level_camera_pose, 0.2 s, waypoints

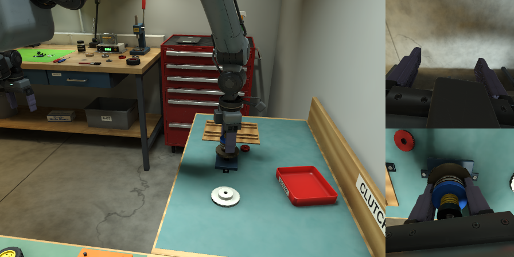R 112 453 776, 0 100 0, 11 0 -99, 49. L -734 489 1151, 0 100 0, 95 0 -30, 94. Base. Camera 522, 0 46 89, 100 0 0
R528613444500600500511500401049 L317622538500600500595500470094 B500500500

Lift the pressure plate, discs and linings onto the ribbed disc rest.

R528611444500600500511500401039
